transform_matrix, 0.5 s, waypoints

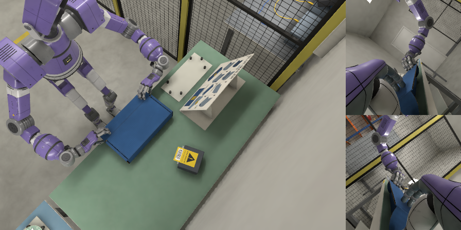R 410 -170 47, 29 63 -72, -10 76 64, 60, tips 15 9 124, 21 85 125, 4 85 125, -12 85 122. L 421 153 48, 26 -64 -73, 15 77 -62, 62, tips 15 -8 124, 21 -84 125, 4 -85 125, -13 -78 122. Base. Camera 901 -226 1349, -20 28 -94, 78 62 2
right matrix: -0.950 -0.102 0.294 0.410 0.114 0.765 0.634 -0.170 -0.290 0.636 -0.715 0.047; gripper: 0.060; thumb: 0.015 0.009 0.124; index: 0.021 0.085 0.125; middle: 0.004 0.085 0.125; ring: -0.012 0.085 0.122
left matrix: -0.953 0.149 0.263 0.421 -0.055 0.770 -0.635 0.153 -0.297 -0.620 -0.726 0.048; gripper: 0.062; thumb: 0.015 -0.008 0.124; index: 0.021 -0.084 0.125; middle: 0.004 -0.085 0.125; ring: -0.013 -0.078 0.122
base: 0.000 0.000 0.000

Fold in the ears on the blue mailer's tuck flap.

right matrix: -0.967 -0.104 0.234 0.412 0.064 0.788 0.613 -0.170 -0.248 0.607 -0.755 0.050; gripper: 0.057; thumb: 0.016 0.009 0.125; index: 0.022 0.082 0.125; middle: 0.004 0.082 0.125
left matrix: -0.969 0.147 0.197 0.423 -0.009 0.779 -0.628 0.153 -0.245 -0.610 -0.753 0.051; gripper: 0.059; thumb: 0.015 -0.009 0.124; index: 0.021 -0.082 0.125; middle: 0.005 -0.083 0.125
